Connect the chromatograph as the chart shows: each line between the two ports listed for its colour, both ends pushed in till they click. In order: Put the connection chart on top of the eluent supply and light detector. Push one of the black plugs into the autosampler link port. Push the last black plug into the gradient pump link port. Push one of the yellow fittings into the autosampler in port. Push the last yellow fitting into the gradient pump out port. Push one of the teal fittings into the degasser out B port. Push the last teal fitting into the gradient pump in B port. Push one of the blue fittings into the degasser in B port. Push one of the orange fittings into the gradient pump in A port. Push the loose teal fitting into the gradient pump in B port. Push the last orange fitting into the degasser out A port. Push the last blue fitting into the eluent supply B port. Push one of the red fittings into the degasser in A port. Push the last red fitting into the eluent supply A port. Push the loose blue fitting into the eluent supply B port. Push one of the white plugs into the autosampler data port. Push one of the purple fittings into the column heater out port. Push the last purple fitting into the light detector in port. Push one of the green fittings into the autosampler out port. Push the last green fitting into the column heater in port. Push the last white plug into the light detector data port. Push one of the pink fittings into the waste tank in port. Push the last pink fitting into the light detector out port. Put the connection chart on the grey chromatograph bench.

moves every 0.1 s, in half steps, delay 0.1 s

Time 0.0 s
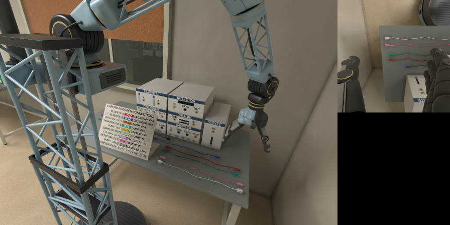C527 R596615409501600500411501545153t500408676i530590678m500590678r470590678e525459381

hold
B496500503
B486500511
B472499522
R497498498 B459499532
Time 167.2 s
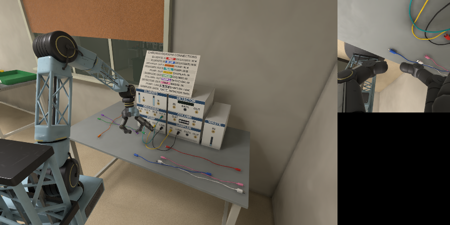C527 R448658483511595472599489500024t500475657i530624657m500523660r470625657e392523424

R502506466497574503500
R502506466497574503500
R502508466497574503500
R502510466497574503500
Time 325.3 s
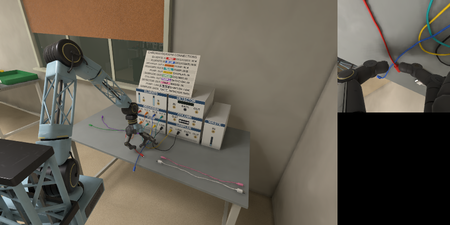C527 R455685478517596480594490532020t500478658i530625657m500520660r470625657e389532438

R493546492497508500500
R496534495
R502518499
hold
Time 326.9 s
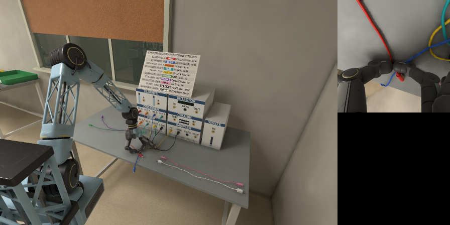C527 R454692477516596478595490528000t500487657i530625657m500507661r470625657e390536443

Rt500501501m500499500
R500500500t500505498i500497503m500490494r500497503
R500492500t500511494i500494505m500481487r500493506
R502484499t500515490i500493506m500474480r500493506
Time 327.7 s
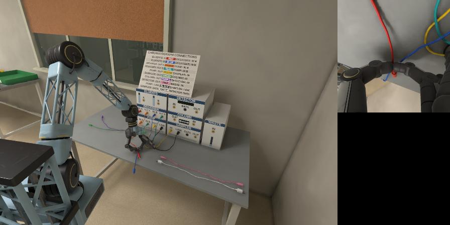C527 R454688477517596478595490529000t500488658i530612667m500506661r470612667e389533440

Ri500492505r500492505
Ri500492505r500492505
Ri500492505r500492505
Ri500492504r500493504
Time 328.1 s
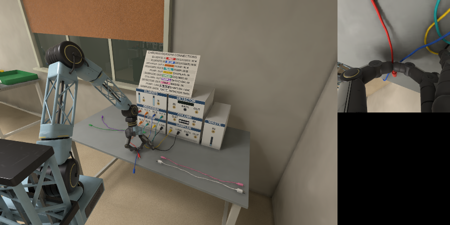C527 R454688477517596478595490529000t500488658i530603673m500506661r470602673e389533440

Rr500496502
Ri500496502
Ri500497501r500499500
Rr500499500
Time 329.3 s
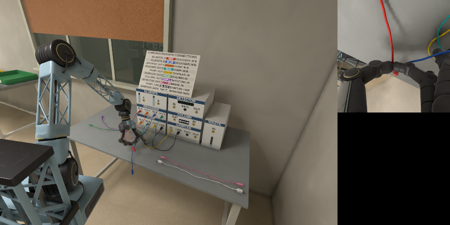C527 R439681484520594473592491537000t500488658i530595676m500506661r470594676e380533438

R437520534492490497500t500508496i500498501m500486491r500499501e489518521
R447534528494494500500i500499501r500499500e485524529
R461538519t500508495m500485490
R475532511t500509495m500484490
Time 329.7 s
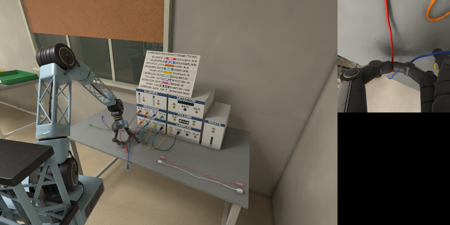C527 R428687490523592470590491542000t500488658i530595676m500506662r470593677e377537443

R483522507t500508495m500485490r500501500
Rt500509494i500498501m500483489
Rt500511493m500481486r500501500
Rt500513492m500478484
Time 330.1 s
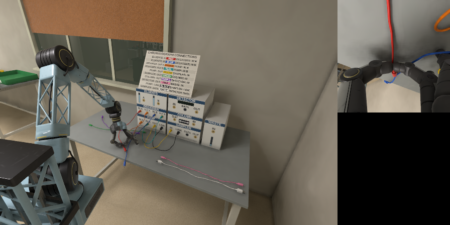C527 R425690491524592471591489541000t500488658i530600674m500506662r470594677e375538444

R500506500t500514491m500476482
Rt500516489m500474480
Rt500514491i500498501m500477483r500503498
R501508502t500505495i500506497m500491490r500515492
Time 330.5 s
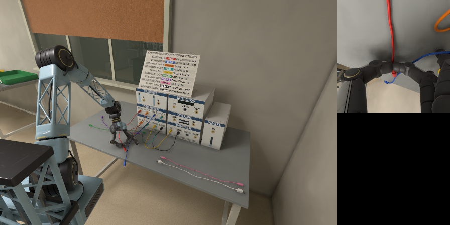C527 R425690491524593471590489541000t500488658i530600674m500506662r470595676e375538444

Rt500494500i500512493m500507497r500517490
R501506502495496504500t500491500i500521486m500513499r500521486
Rt500489501i500519486m500514500r500518487
Rt500494500i500514488m500509501
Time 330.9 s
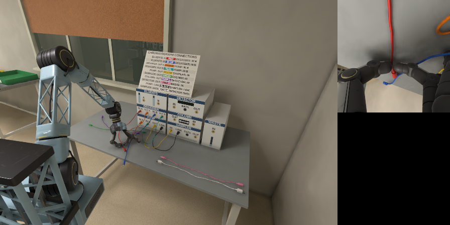C527 R425691491524592470590491543013t500481658i530620661m500517660r470619662e375539445

Ri500505495m500503500
R500500500i500501499
hold
hold
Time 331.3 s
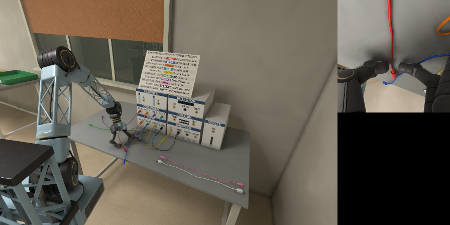C527 R425691491523592470590491543019t500478657i530623659m500520660r470624657e375539445

hold
R506500489500498500500
R511500477500496500500
R516500470501496502500
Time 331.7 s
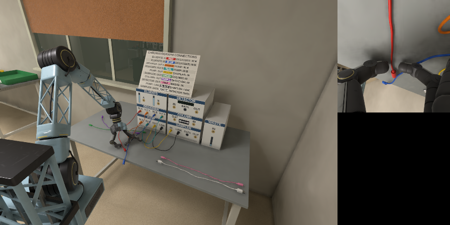C527 R427691489524592470589491544019t500478657i530623658m500520660r470624657e376538444

R515502468500496500500
R513508475
R508512485500498500500
R505508493
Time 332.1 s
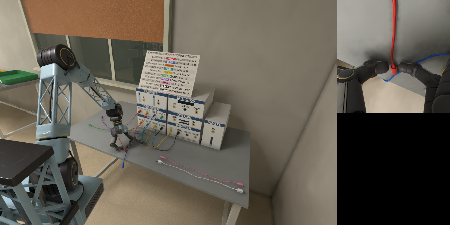C527 R429692484524593471588492546018t500479656i530623658m500520660r470624657e377537443

Rt500500502
hold
Rt500499503
hold
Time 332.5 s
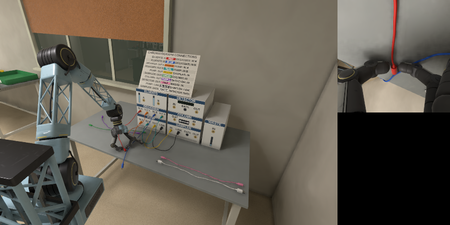C527 R429692484524593471588492546017t500480656i530623658m500520660r470624657e378537443

hold
R503506497t500502501m500496500
R505508496t500503501m500495500
R505508496m500495500
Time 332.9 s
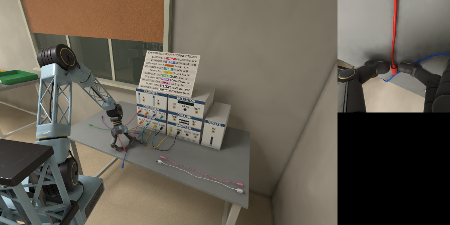C527 R429692484524593471588492546012t500482656i530623658m500517660r470624657e378537443

Rt500502502m500495500
R503506497m500495500
Rt500502502m500495500
R503500497t500501500i500501499m500494497r500499501
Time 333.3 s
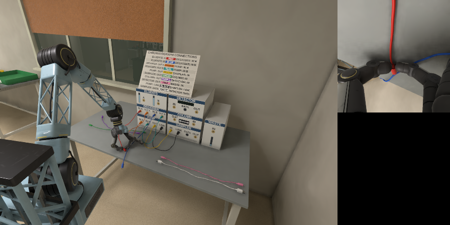C527 R429692483524593471588492546006t500484657i530623658m500513661r470624657e378537443

R503492497t500508496i500497502m500484490r500494505
R502484499t500513492i500494505m500477484r500493506
R500478500t500511494i500491507m500482489r500492506
R500476500t500508496i500492506m500487493r500492506
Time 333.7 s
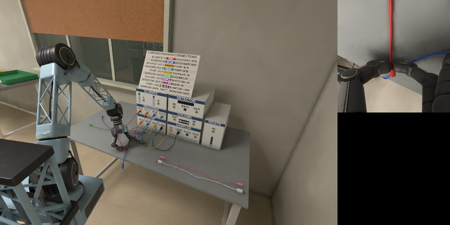C527 R430689483524593471588492546003t500484658i530614666m500510659r470617663e378535441

R500472500i500495504m500489494r500492506
R498466501i500498501m500488494r500492505e510482475
R500462500r500492505e513480473
R503472500i500499500r500492505e510486481
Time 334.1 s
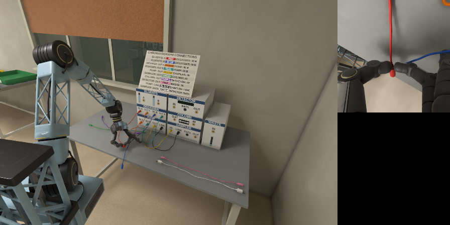C527 R430682483524593471588491546003t500484658i530608670m500510660r470607670e380531435

R500488500i500496502r500492505
Ri500494503r500493504
Ri500493504r500496502
hold
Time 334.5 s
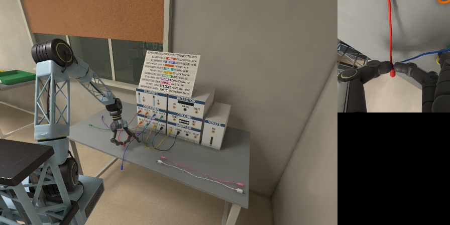C527 R430681483524593471588492546003t500484658i530602673m500510660r470599675e380530434

Ri500495502r500498501
hold
hold
Ri500497501r500499500
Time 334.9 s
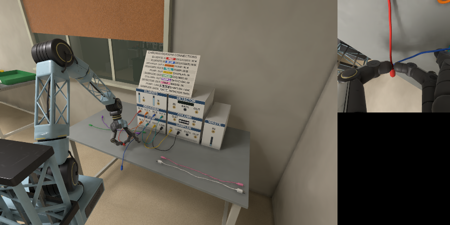C527 R430681483524593471588492546003t500484658i530597675m500510660r470598676e380530434

hold
hold
Rr500498501
hold
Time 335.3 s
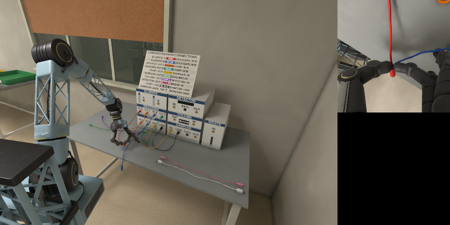C527 R430681483524593471588492546003t500484658i530595676m500510660r470596676e380530434

hold
hold
hold
R513500491
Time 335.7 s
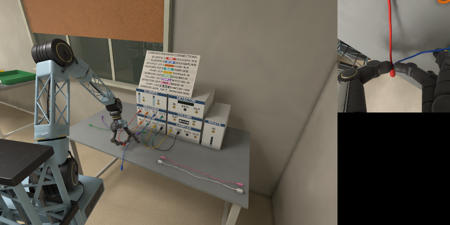C527 R430681483524593471588492546003t500484658i530595676m500510660r470595677e380530434

R528500481
R545502469
R552502462
R555494463503500500500
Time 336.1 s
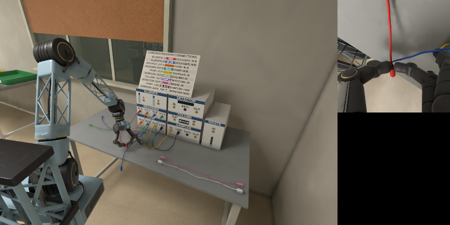C527 R438681477524593471588492546003t500484658i530595676m500510660r470595677e384529433

R552482465505500503500
R538464480511498506500
R526452490514498507500
R514452498512500505500
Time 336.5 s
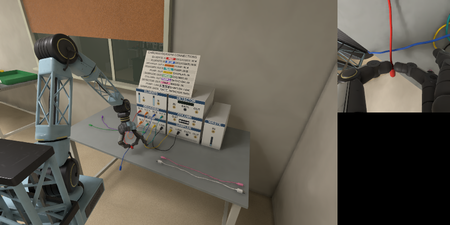C527 R446675473521595478588492546003t500484658i530595676m500510660r470595677e390523423

R508462501510500505500
R503480503
R501492502
R500500500500500500500
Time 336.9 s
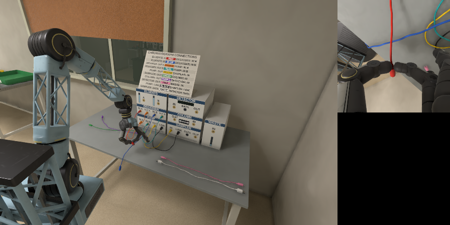C527 R447669473519597482588492546003t500484658i530595676m500510660r470595677e392520417

hold
R500500500
hold
hold
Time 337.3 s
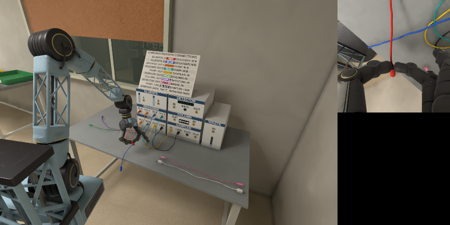C527 R448670473519597482588492546003t500484658i530595676m500510660r470595677e392520417

hold
hold
hold
hold
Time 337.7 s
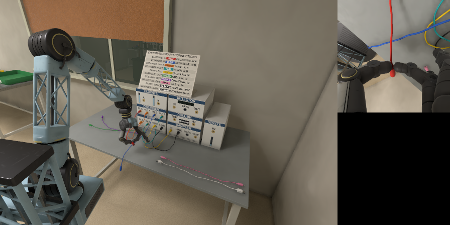C527 R448670473519597482588492546003t500484658i530595676m500510660r470595677e392520417

hold
hold
hold
hold
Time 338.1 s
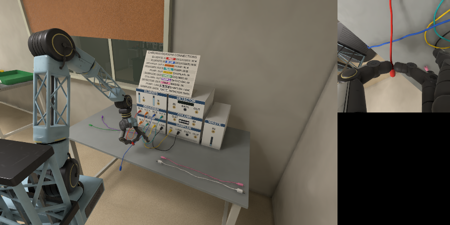C527 R448670473519597482588492546003t500484658i530595676m500510660r470595677e392520417

hold
hold
R500478506
R496454511500498500500
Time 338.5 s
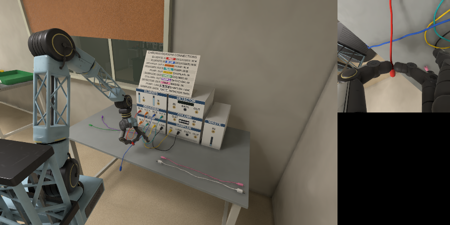C527 R448668474519597482588492546003t500484658i530595676m500510660r470595677e392520416

R495430518500482500500
R496418525502464499500t500509495m500487492
R494416532503448500500t500511494m500484490
R493424538501436502500t500512493m500482489
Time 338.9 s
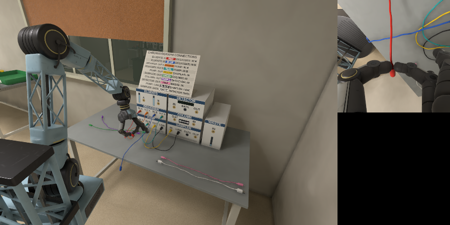C527 R446652479522597488575490565003t500484658i530595676m500510660r470595677e394515403

R494438545501428502500t500514492m500479487
R495450549503428500500t500515491m500477485
R494460551503428500500t500517489m500475482
R494468553503428500500m500474482
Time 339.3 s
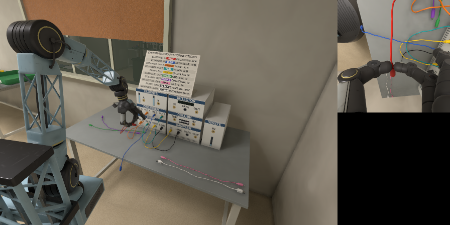C527 R445640489525597503531490594002t500484658i530595676m500510660r470595677e396513394

R496472554501430502500
R496476554503432503500
R497480551503434503500t500516490m500477484
R497482551503436503500
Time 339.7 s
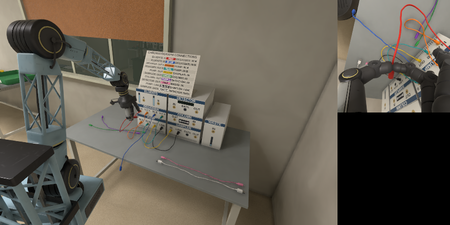C527 R444635501519597515482489598000t500486657i530595676m500507659r470595677e397513395

R498484549503438503500
R501486550501440502500t500516490m500476483
R504488550501440502500
R505488554503440503500
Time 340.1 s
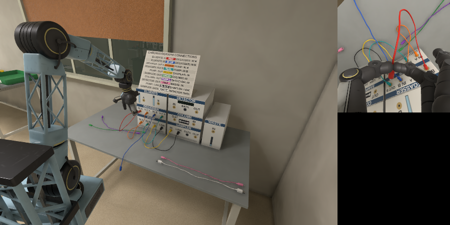C527 R443632511510597522441488580000t500487658i530595676m500507660r470595677e400514400

R508488557503440503500
R513490563501438504500
R515494569500436503500
R521498575500446503500e529530573
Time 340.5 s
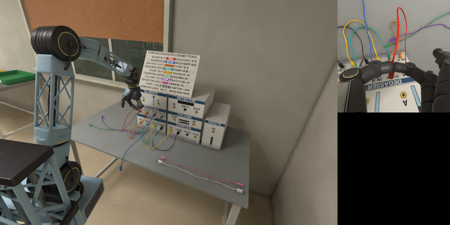C527 R445630525497597523412487545000t500487658i530595676m500507660r470595677e405518411

R522500574501460502500
R518500564501476502500
R517500549
R509500529
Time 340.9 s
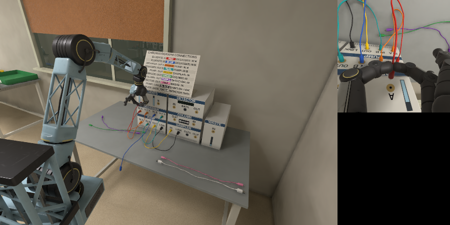C527 R450629538492597522405486527000t500487658i530595676m500507660r470595677e410524424

R502500511t500513492i500498501m500480487r500498500
Rt500510495i500497502m500485491r500497501
Rt500508496m500488493
Rt500505497i500502499m500492495r500503499
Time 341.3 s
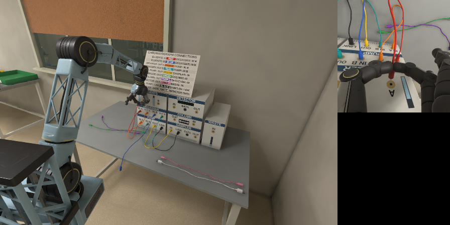C527 R450629540492597522405486527000t500487658i530593677m500507660r470592677e411525425

Rt500504498i500508496m500494497r500509496
R502500506i500512494r500512494
R503500519502498499500t500505497i500511494m500493496r500511494
R505500527
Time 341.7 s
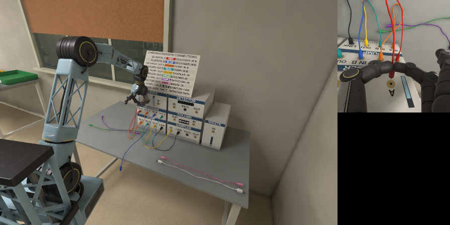C527 R450629541492597523405486526000t500486659i530603672m500508661r470603672e411526426

R505502524t500506496i500502499m500491495r500502499
R505504517
R503504513t500507496i500497502m500490494r500497502
R502500509
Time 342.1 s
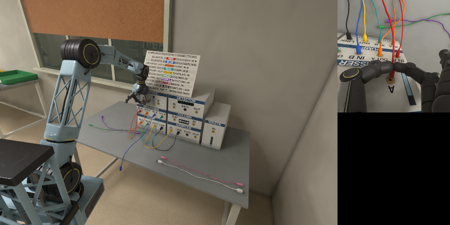C527 R451630545492597522404486526000t500487658i530605671m500508661r470605671e412528429

R502496509t500508495i500496502m500488493r500496502
R502492511i500498501r500498501
R501490513m500487492r500499500
Rt500509495i500502499m500486492r500502499
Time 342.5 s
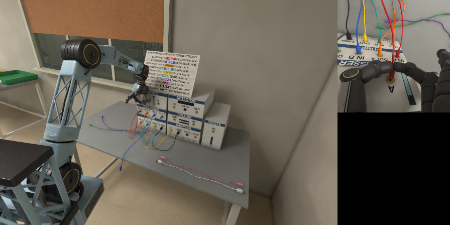C527 R451629546492597523405486526000t500486659i530602673m500508660r470602673e412528429

R499496508t500510494m500486491r500503498
Ri500503498m500485491r500503498
Rt500511493m500484490
hold
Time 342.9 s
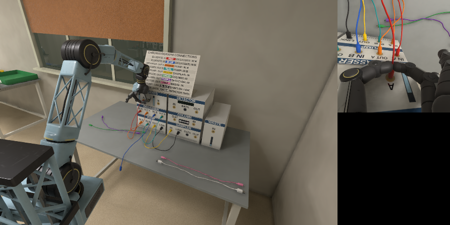C527 R451629546492597522405486527000t500486659i530605671m500507661r470605671e412528430

R500496506t500512493m500483489
R500494503t500512492i500499501m500482488r500500501
R500494506
R501496510t500513491i500498501m500481487r500498501
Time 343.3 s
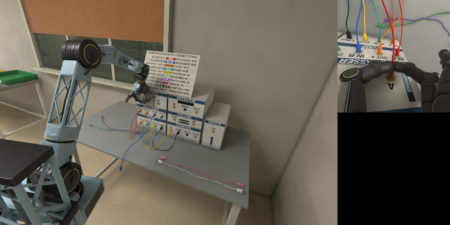C527 R451628546492597522405486527000t500486659i530605671m500507661r470606671e412528430

R503496513
R505496514t500514491i500498501m500479486r500498501
R503496513t500515490i500498501m500479485r500498501
R503496513
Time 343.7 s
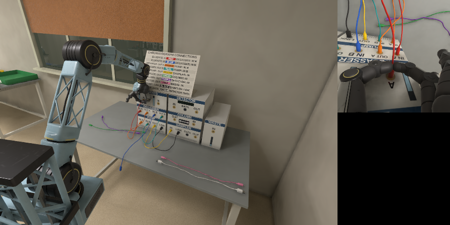C527 R452628547492597522405486527000t500486659i530603672m500507661r470603672e413529431

R505496514t500516490i500497502m500477484r500497502
hold
Rt500516489i500497502m500476483r500497502
hold
Rt500517488i500497501m500475481r500498501
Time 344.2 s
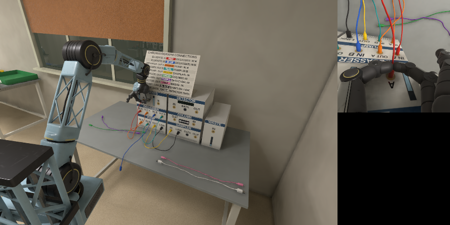C527 R452628547492597522405486527000t500487659i530598675m500507661r470599675e413529431

hold
R502494511t500518488i500497501m500474481r500498500
R504492510
R505492512r500497501
hold
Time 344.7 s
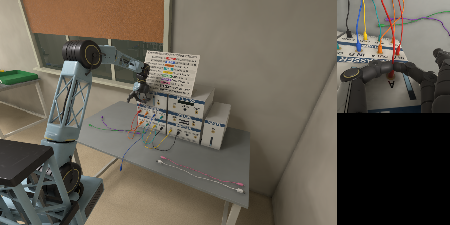C527 R452628547492597522405486527000t500487659i530596676m500507661r470596675e413529431

R503494516
hold
hold
R505494514
hold
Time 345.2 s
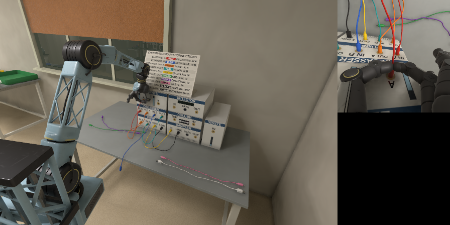C527 R452628547492597522405486527000t500487659i530595676m500507661r470595676e413529431

hold
R502496509t500516488i500501499m500476482r500502499
R501498504t500508493i500512494m500488490r500513493
R501498502t500496498i500521488m500505497r500523487
Rt500491500i500526483m500512499r500526482
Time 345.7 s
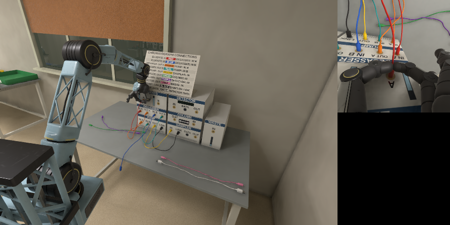C527 R452628547492597522405486527000t500486658i530607670m500508659r470607670e413528430

Rt500491501i500517487m500513501r500516488
Rt500492501i500509492r500509493
R502494499t500493500m500503501
R496486490t500498499
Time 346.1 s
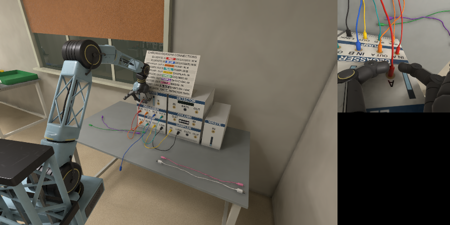C527 R452628547492597523404486526020t500477658i530624657m500520660r470625657e413528430

R490474480t500501500
R488470471
R486480454502500499500
R483494435506502495500t500501500
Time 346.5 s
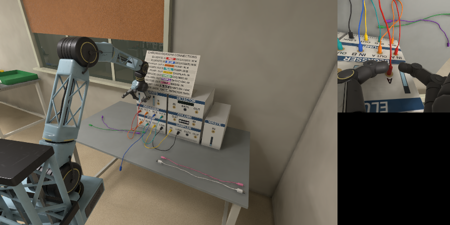C527 R449623541493597523404486526019t500478658i530624657m500520660r470625657e410524423

R479502412509504492500
R477510398512504489500
R480536401516504488500
R487566418518502487500
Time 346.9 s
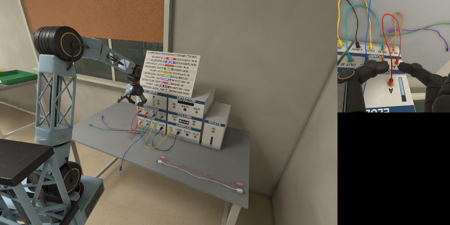C527 R445626522500594533404491528018t500478658i530624657m500520660r470625657e404515401

R498590462521502487500
R514598507524502487500
R531580550525502489500
R542552578523502490500
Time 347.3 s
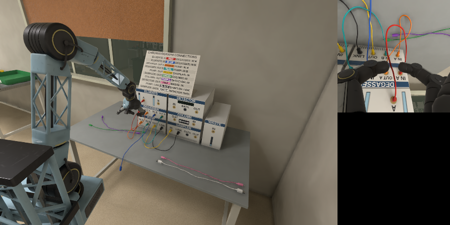C527 R448645521509587548404494528018t500478658i530624657m500520660r470625657e406516403

R544528587522502492500
R537516579519500494500
R528506563516500497500
R521502545511500498500
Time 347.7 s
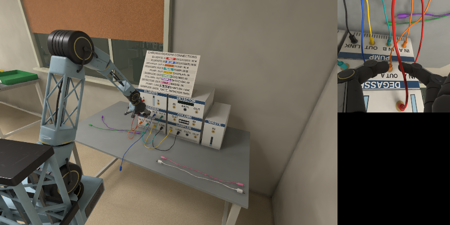C527 R456649537513580558404495528018t500478658i530624657m500520660r470625657e415520413

R510500526
hold
hold
hold
